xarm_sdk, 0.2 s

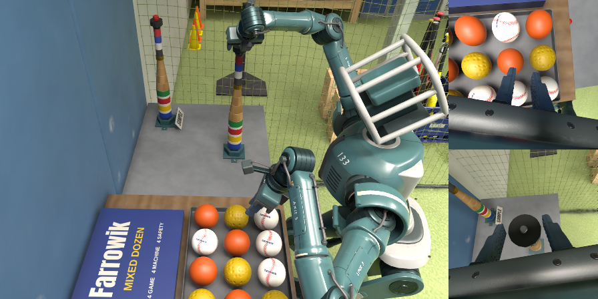R 485 -279 475, 27 -66 -71, -93 -37 0, 59. L 345 249 294, 42 -6 -91, -13 -99 0, 24. Base. Camera 305 870 1030, 14 -74 -66, -98 -21 2
right.set_servo_cartesian([484.6, -278.6, 474.6, -179.7, -45.0, -68.2])
right.set_gripper_position(453)
left.set_servo_cartesian([344.8, 248.9, 294.4, -180.0, -24.8, -7.6])
left.set_gripper_position(189)
base.move(0.0, 0.0, 0.0)

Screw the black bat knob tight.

right.set_servo_cartesian([484.6, -278.7, 474.6, -179.7, -45.0, -65.0])
base.move(-0.2, -0.1, 0.0)
